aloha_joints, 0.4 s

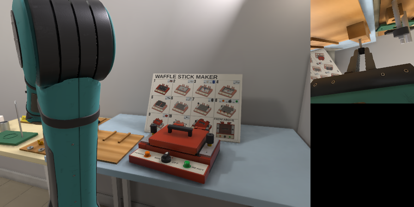R joints -45 -24 142 -72 56 106, 458 154 66, 83 -28 -49, 32 95 0, 14. Camera -349 -310 368, 96 14 -24, 14 -99 -2
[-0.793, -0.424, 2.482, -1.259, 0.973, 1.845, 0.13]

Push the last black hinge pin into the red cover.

[-0.638, -0.508, 2.422, -1.003, 0.820, 1.427, 0.00]
